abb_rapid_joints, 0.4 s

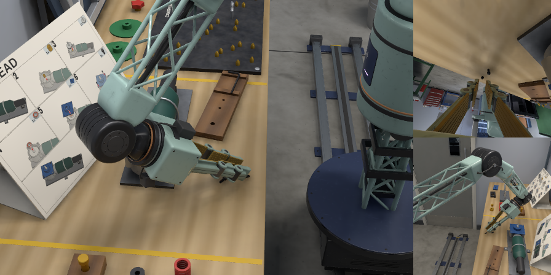R joints -45 68 67 10 97 9, 501 547 44, -68 -42 -60, 53 -85 0, 22. Torso joints 164. Camera 485 1420 889, 7 -75 -66, -100 -9 0
MoveAbsJ [-44.6,67.7,67.1,10.1,97.5,8.9], vmax, fine, tool0;
g_MoveTo 21.6;
Set_torso [164.1];

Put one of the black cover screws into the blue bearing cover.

MoveAbsJ [-44.7,67.7,68.0,10.2,96.5,8.7], vmax, fine, tool0;
